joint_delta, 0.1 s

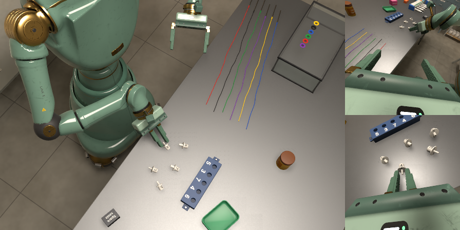R joints 39 30 -69 111 27 -100 -72, 489 -128 19, 73 -8 -68, -11 -99 0, 16. L joints -19 61 -7 141 71 -37 173, 341 173 126, 51 -71 -48, -81 -58 -1, 110. Torso joints 371. Camera 828 -529 1376, -26 33 -91, 75 66 3

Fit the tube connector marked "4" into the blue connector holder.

R501500499497499505499500 L500500500500500500500500
